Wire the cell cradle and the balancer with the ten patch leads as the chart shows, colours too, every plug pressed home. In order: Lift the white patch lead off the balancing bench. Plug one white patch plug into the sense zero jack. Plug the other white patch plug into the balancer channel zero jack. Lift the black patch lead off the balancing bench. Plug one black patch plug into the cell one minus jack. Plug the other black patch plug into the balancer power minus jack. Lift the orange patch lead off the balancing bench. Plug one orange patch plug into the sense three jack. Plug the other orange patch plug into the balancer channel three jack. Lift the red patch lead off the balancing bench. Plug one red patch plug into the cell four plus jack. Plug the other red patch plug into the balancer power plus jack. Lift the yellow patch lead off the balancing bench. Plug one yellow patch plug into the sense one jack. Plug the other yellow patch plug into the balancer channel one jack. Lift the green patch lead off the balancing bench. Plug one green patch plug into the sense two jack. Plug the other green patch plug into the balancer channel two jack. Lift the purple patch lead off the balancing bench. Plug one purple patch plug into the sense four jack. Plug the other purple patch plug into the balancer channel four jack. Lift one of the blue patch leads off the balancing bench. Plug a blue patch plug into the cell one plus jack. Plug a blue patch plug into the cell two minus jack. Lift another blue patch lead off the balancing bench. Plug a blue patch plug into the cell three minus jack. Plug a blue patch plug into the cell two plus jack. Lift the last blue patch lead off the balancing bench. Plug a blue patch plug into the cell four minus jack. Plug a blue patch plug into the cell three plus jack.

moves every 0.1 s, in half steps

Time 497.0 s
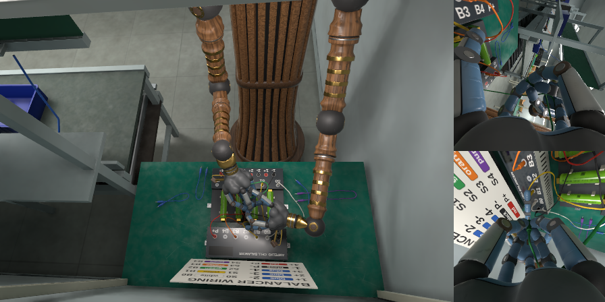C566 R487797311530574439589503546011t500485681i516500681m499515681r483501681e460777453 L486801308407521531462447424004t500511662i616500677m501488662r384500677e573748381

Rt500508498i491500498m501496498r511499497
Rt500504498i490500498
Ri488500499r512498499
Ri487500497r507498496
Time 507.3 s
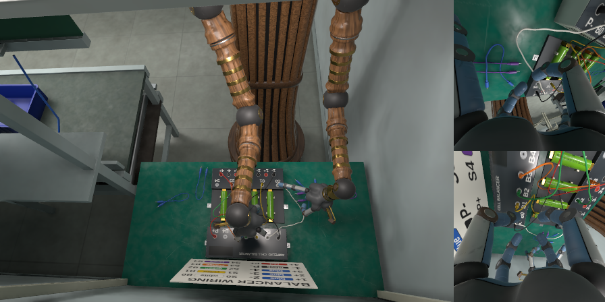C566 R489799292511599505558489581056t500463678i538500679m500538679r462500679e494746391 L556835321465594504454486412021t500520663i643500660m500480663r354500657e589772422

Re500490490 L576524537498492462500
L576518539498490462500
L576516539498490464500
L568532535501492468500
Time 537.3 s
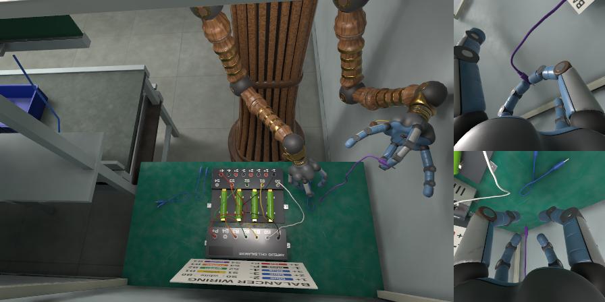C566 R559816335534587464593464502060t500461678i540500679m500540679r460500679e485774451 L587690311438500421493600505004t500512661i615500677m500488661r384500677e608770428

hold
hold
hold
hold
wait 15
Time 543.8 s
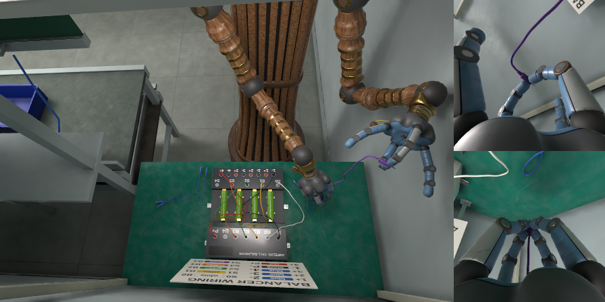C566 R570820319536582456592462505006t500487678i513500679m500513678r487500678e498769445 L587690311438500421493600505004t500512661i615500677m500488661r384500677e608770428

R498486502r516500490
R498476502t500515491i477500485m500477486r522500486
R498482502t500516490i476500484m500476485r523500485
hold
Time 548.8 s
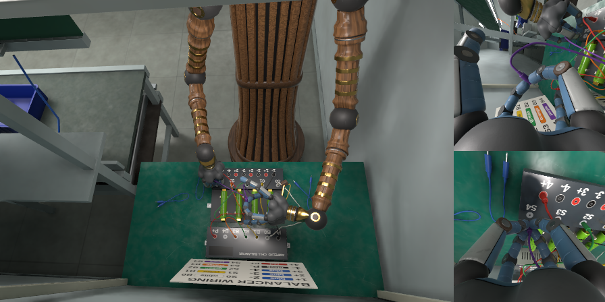C566 R446842352502599484579489440006t500488678i513500679m500513678r488500678e430773467 L485784311407521531537553576004t500512661i615500677m500488661r384500677e588753386

hold
R502508502500500498500
R502516502
R500518502500500498500
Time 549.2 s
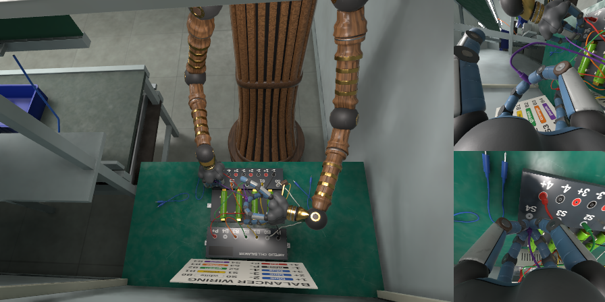C566 R446844352503599484579488440006t500488678i513500679m500513678r488500678e430773467 L485784312407522531537553576004t500512661i615500677m500488661r384500677e588753387

R500516502
R502512502
R502508502
R500506502500500500500
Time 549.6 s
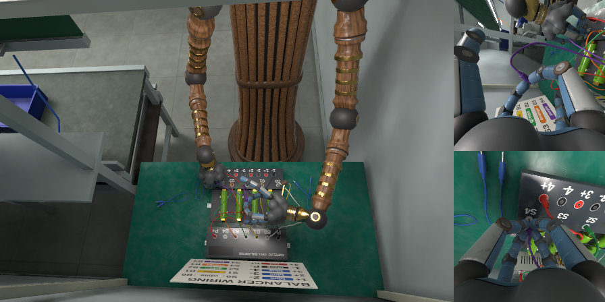C566 R446847352504599484579487440006t500488678i513500679m500513678r487500678e431773467 L485784312407522531537553576004t500512661i615500677m500488661r384500677e588753387

R500506502
hold
R502502502
hold
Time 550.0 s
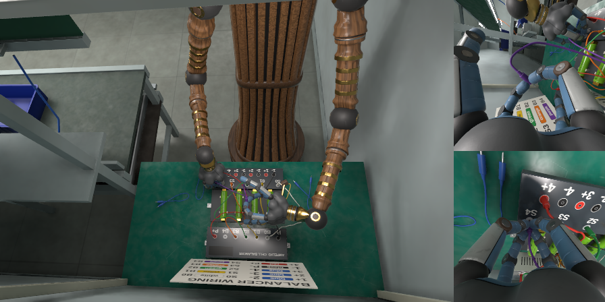C566 R446848352504599484579487440006t500488678i513500679m500513678r487500678e431773467 L485784312407521531537553576004t500512661i615500677m500488661r384500677e588753386

hold
hold
R502506502t500519488i472500481m500472481r527500482
R502510502t500521486i469500478m500469478r530500479
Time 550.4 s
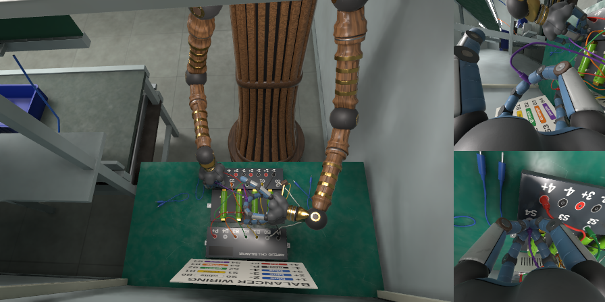C566 R446848352504599484579488440006t500488678i513500679m500513678r488500678e431773467 L485784312407521531537553576004t500512661i615500677m500488661r384500677e588753386

R502514502i469500477m500468477r531500478
R502514502
R500516502t500521486
R500518502
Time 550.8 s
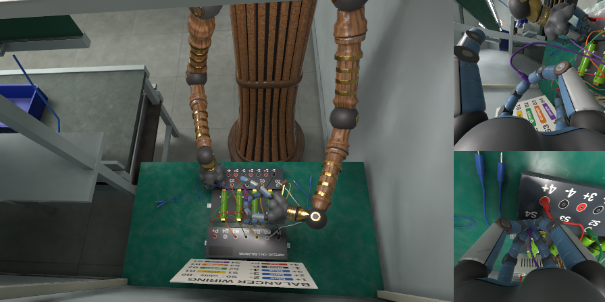C566 R446850352504599484579487439005t500488678i513501678m500513678r488500678e431773467 L485784312407521531537553576004t500512661i615500677m500488661r384500677e588753386

hold
hold
hold
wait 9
R502508502500500500500
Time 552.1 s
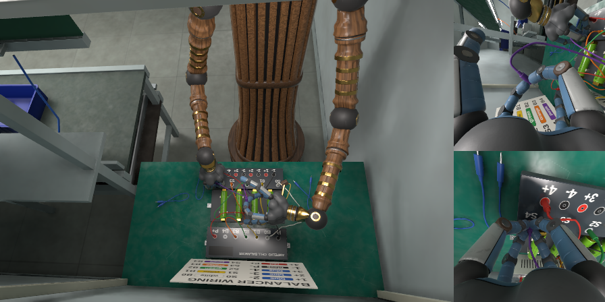C566 R446850352504599485579488439005t500488678i513501678m500513678r488500678e431773467 L485784312407521531537553576004t500512661i615500677m500488661r384500677e588753386

Rt500515490i476499483m500475483r523500484
Rt500500497i494499494m500494494r505500494
Rt500488500i511499500m500510500r489500500
Rt500486501i514500501m500514501r485500501
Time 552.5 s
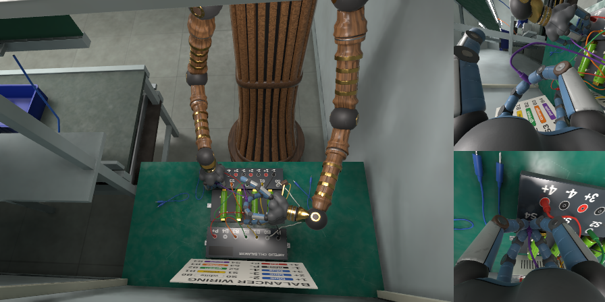C566 R446851352504599485578488439015t500482677i516500677m500516677r484500676e432773467 L485784311407521531537553576004t500512661i615500677m500488661r384500677e588753386

Rt500485502i516500502m500516502r484501503
R500502502t500492502i513500502m500509502r491500502
Rt500493503i510500502m500503501r498500501
Rt500494503
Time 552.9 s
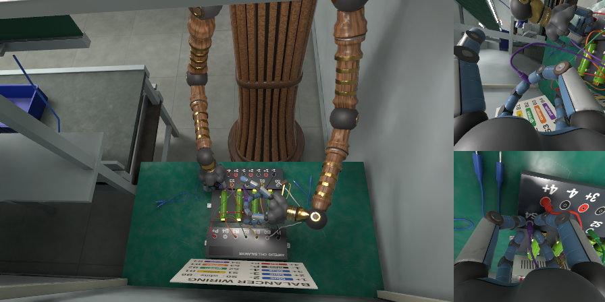C566 R446851352504599485578488439033t500475677i528500678m500528679r472500679e432773466 L485784312407522531537553576004t500512661i615500677m500488661r384500677e588753387

R502500504t500501500i494500498m500492497r508500497
R502496504t500505498i488500495m500487494r513500494
R502492504t500504498i490500496m500491495r509500495
R500488504t500499500i501500500m500501500r499500500
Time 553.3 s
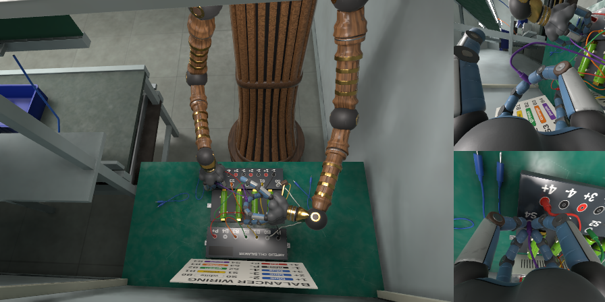C566 R446850352504599485579488439020t500479676i518500674m500518674r483500674e432773467 L485784311407521531537553576004t500512661i615500677m500488661r384500677e588753387

R500478502t500493503i509500504m500510504r490500504
R502466502t500493503i511500505m500511505r489500505
R500454510t500493502i513499504m500510503r490500503e490496502
R499446518t500497501i506499502m500504501r495500501e480494509
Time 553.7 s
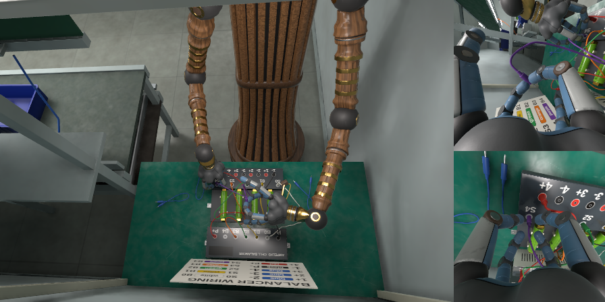C566 R446842353504599484579488439040t500470679i531500679m500529679r471500679e430773468 L485784312407521531537553576004t500512661i615500677m500488661r384500677e588753387

R496438536t500494500i506500500m500506500r493500500e469488523
R493434558t500502500i497500500m500498500r501500500
R496434554496492500500t500503499i496500499m500497499r502500499
R504436536490484502500t500510496i487500495m500487495r513500495
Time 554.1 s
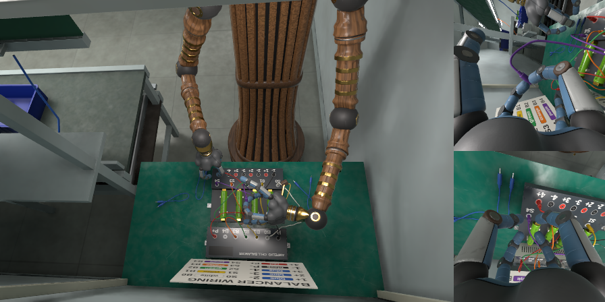C566 R445827363503598481581486443038t500471678i530500679m500529678r470500678e420768477 L485784312407521531538553576004t500512661i615500677m500488661r384500677e588753386

R510446508484476503500t500503500i497500500m500498500r502500500 L502500502
R515458479482472503500t500503499i495500498m500496499r504500499
R519464467480470505500t500509496i486500493m500487494r512500494
R518464465478470505500t500499502i501500502m500502502r499500502e474490491
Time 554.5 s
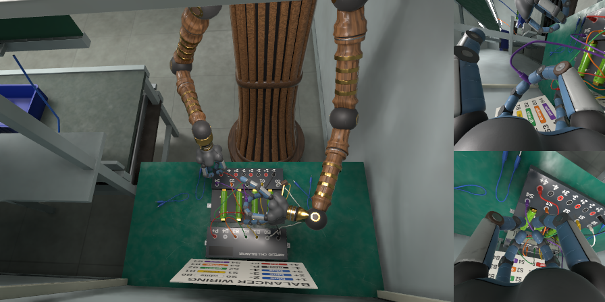C566 R448818358505595468592483464019t500479675i518500674m500518674r481500674e414765480 L485784311407521531537553576004t500512661i615500677m500488661r384500677e588752386

R517464467478472505500t500503499i496500498m500496498r504500498 L494512504
R517464469478472505500t500494504i509500505m500509505r492500505 L482530505
R517464469478472503500 L472548505
R517464467478472503500t500496502m500506503 L464562504
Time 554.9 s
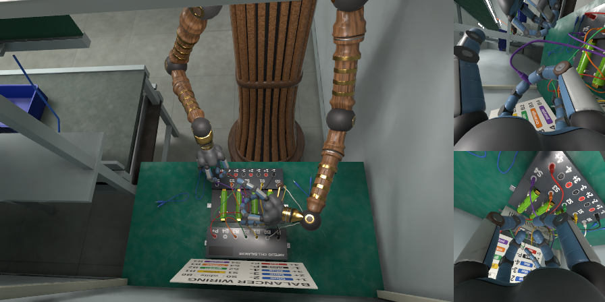C566 R451810350510589455598482488031t500474679i525500678m500525679r475500678e408763478 L480792312407521531538553576004t500512661i615500677m500488661r384500677e584752385

R517464467478470505500 L466560504
R517464467478470505500 L474546503
R517464467478472503500 L488526503
R517464467478472503500
